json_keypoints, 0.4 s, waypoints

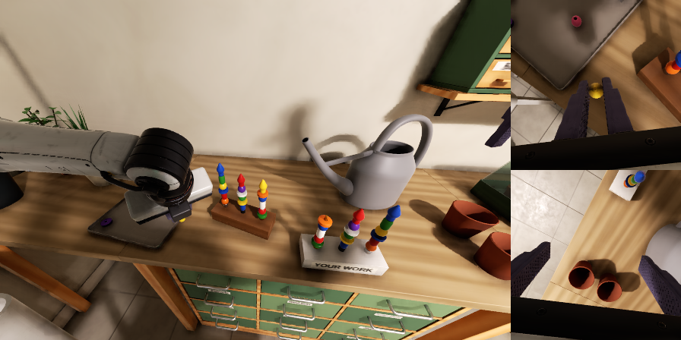R 392 -387 327, 0 0 -100, 94 34 0, 128. L 420 225 115, 38 33 -86, 65 -76 0, 19. Base. Head 6 35. Camera 158 9 447, 81 9 -57, 10 -99 0
{"right": {"points": [392.4, -386.7, 447.3, 322.7, -411.9, 327.4, 462.0, -361.9, 327.3]}, "left": {"points": [374.4, 185.2, 218.6, 433.2, 209.7, 115.0, 407.6, 239.8, 115.1]}, "base": [0.0, 0.0, 0.000], "head": [0.104, 0.611]}

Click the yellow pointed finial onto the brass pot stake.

{"right": {"points": [392.2, -386.7, 447.3, 322.5, -411.9, 327.4, 461.8, -361.8, 327.3]}, "left": {"points": [353.8, 99.2, 245.6, 414.7, 102.3, 141.7, 410.3, 122.2, 141.8]}, "base": [-0.1, 0.0, 0.000]}
